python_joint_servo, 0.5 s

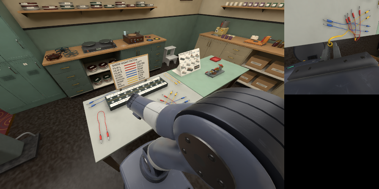R joints 2 -6 129 -32 48 3, 301 -97 236, 20 -40 -89, 22 -87 44, 13. Torso joints 584. Base. Head -31 45. Camera 9 111 762, 60 -37 -71, -52 -85 0
arm.servo_j([0.037, -0.097, 2.260, -0.565, 0.831, 0.047])
arm.gripper.move(0.013)
torso.move(0.584)
base.move(0.000, 0.000, 0.000)
head.move(-0.549, 0.787)

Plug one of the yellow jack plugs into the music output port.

arm.servo_j([-0.012, -0.084, 2.263, -0.556, 0.835, 0.095])
arm.gripper.move(0.000)
